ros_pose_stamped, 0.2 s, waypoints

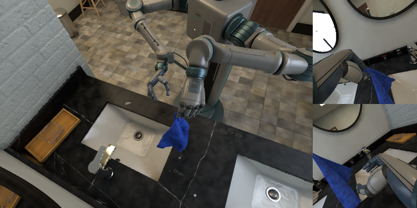R 507 160 973, 17 92 -35, 98 -18 0, 48, tips 15 16 122, 21 79 123, 4 79 123, -13 80 119, -28 81 107. L 546 347 1122, 34 7 -94, -61 -74 -28, 0, tips 15 -41 123, 20 -53 120, 4 -47 123, -12 -47 120, -28 -50 106. Camera 719 540 1643, -22 -46 -86, -83 56 -9
right_pose: {position: {x: 0.5069, y: 0.1596, z: 0.9729}, orientation: {x: -0.631, y: -0.524, z: -0.439, w: 0.368}}
right_gripper: {position: 0.0484}
right_thumb: {thumb_x: 0.0150, thumb_y: 0.0155, thumb_z: 0.1218}
right_index: {index_x: 0.0210, index_y: 0.0787, index_z: 0.1231}
right_middle: {middle_x: 0.0040, middle_y: 0.0792, middle_z: 0.1231}
right_ring: {ring_x: -0.0127, ring_y: 0.0796, ring_z: 0.1192}
right_little: {little_x: -0.0278, little_y: 0.0811, little_z: 0.1066}
left_pose: {position: {x: 0.5464, y: 0.3468, z: 1.1219}, orientation: {x: -0.921, y: 0.347, z: -0.150, w: 0.097}}
left_gripper: {position: 0.0000}
left_thumb: {thumb_x: 0.0150, thumb_y: -0.0405, thumb_z: 0.1231}
left_index: {index_x: 0.0201, index_y: -0.0527, index_z: 0.1204}
left_middle: {middle_x: 0.0039, middle_y: -0.0473, middle_z: 0.1229}
left_ring: {ring_x: -0.0124, ring_y: -0.0474, ring_z: 0.1197}
left_little: {little_x: -0.0276, little_y: -0.0496, little_z: 0.1061}

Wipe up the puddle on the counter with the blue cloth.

right_pose: {position: {x: 0.5067, y: 0.1596, z: 0.9729}, orientation: {x: -0.631, y: -0.524, z: -0.438, w: 0.368}}
right_gripper: {position: 0.0488}
right_thumb: {thumb_x: 0.0147, thumb_y: 0.0152, thumb_z: 0.1222}
right_index: {index_x: 0.0210, index_y: 0.0788, index_z: 0.1231}
right_middle: {middle_x: 0.0041, middle_y: 0.0792, middle_z: 0.1231}
right_ring: {ring_x: -0.0124, ring_y: 0.0800, ring_z: 0.1193}
right_little: {little_x: -0.0282, little_y: 0.0805, little_z: 0.1065}
left_pose: {position: {x: 0.5549, y: 0.3356, z: 1.1451}, orientation: {x: -0.926, y: 0.325, z: -0.162, w: 0.105}}
left_thumb: {thumb_x: 0.0209, thumb_y: -0.0804, thumb_z: 0.0974}
left_index: {index_x: 0.0199, index_y: -0.0326, index_z: 0.1114}
left_middle: {middle_x: 0.0054, middle_y: -0.0357, middle_z: 0.1162}
left_little: {little_x: -0.0276, little_y: -0.0495, little_z: 0.1066}
